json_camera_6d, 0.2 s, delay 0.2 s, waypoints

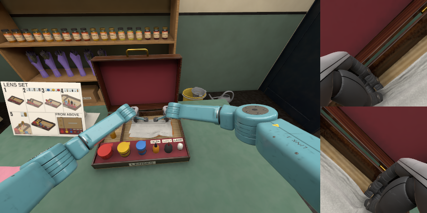R 37 81 750, -1 69 72, -9 -72 69, 0, tips 14 41 122, 22 54 126, 5 55 125. L -145 84 750, -1 67 74, 9 74 -66, 0, tips 13 -41 123, 22 -54 126, 4 -59 124. Base. Head -5 42. Camera 594, 0 -74 -67
{"right": {"position": [0.037, 0.081, 0.750], "rotation": [-0.996, 0.056, -0.068, -0.087, -0.719, 0.689], "gripper": 0.000, "thumb": [0.014, 0.041, 0.122], "index": [0.022, 0.054, 0.126], "middle": [0.005, 0.055, 0.125]}, "left": {"position": [-0.145, 0.084, 0.750], "rotation": [0.996, -0.058, 0.064, 0.086, 0.742, -0.665], "gripper": 0.000, "thumb": [0.013, -0.041, 0.123], "index": [0.022, -0.054, 0.126], "middle": [0.004, -0.059, 0.124]}, "base": [0.000, 0.000, 0.000], "head": [-0.086, 0.734]}

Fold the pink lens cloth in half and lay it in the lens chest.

{"right": {"position": [0.038, 0.081, 0.749], "rotation": [-0.996, 0.057, -0.068, -0.088, -0.717, 0.692], "gripper": 0.019, "thumb": [0.015, 0.030, 0.124], "index": [0.021, 0.065, 0.125], "middle": [0.004, 0.064, 0.125]}, "left": {"position": [-0.145, 0.084, 0.750], "rotation": [0.996, -0.058, 0.064, 0.086, 0.742, -0.665], "gripper": 0.019, "thumb": [0.015, -0.030, 0.124], "index": [0.021, -0.064, 0.125], "middle": [0.004, -0.064, 0.125]}, "base": [0.000, 0.000, 0.000], "head": [-0.084, 0.733]}
